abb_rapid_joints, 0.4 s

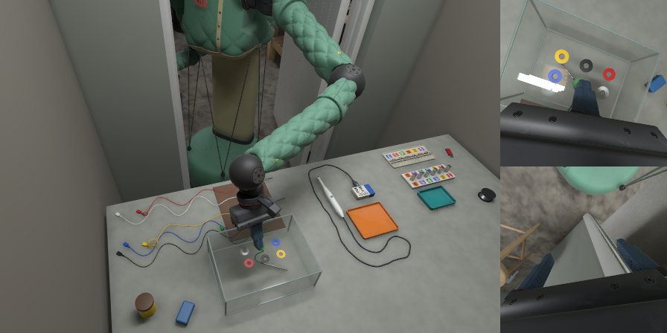R joints -34 3 -11 143 1 -100 1, 307 -158 674, 13 10 -99, -18 98 8, 110. L joints 75 51 -77 73 55 -80 -107, 972 574 918, 29 34 -90, 76 -65 0, 0. Torso joints 671. Camera 1409 684 1678, -65 -23 -72, -39 92 6
T_ROB_R: MoveAbsJ [-33.9,3.5,-11.0,143.0,1.3,-100.4,1.0], vmax, fine, tool0;
T_ROB_R: g_MoveTo 110.0;
T_ROB_L: MoveAbsJ [74.7,51.1,-76.7,72.6,55.3,-79.7,-107.2], vmax, fine, tool0;
T_ROB_L: g_MoveTo 0.0;
Set_torso [671.3];

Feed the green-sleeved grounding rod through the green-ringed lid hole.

! wait
